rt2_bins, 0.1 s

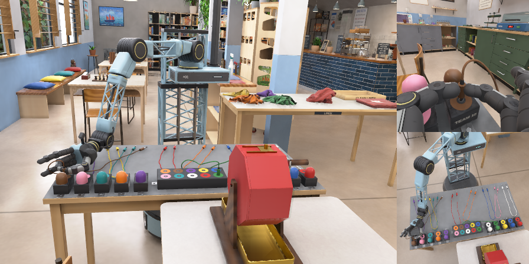R 754 -705 69, 82 -55 -16, -56 -83 0, 5, tips 0 -17 157, 30 95 176, 0 11 160, -30 95 176. Base. Camera 1984 -549 614, -91 29 -31, 30 95 4

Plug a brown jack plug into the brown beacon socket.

0 128 128 125 128 128 128 255 128 130 126 128 128 128 128 126 125 128 128 128 128 128 128
